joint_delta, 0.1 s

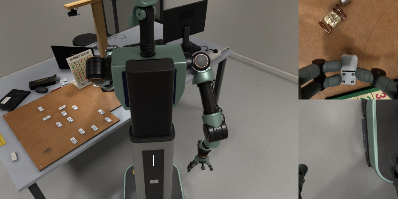R joints -46 10 78 14 -31 -89, 3 -310 447, 0 0 -100, 9 100 0, 126, tips 0 -75 146, 12 74 147, -12 74 147. L joints 37 -2 69 -1 -110 -164, 581 217 788, -8 -2 -100, 96 25 -8, 18, tips 0 18 130, 12 -16 130, -12 -16 130. Torso joints 656. Base. Camera -870 35 1793, 77 -3 -64, -6 -100 -3

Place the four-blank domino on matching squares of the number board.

R501500499501500499500 L501499499499500500485t500496498i500503499m500503499 B501498501
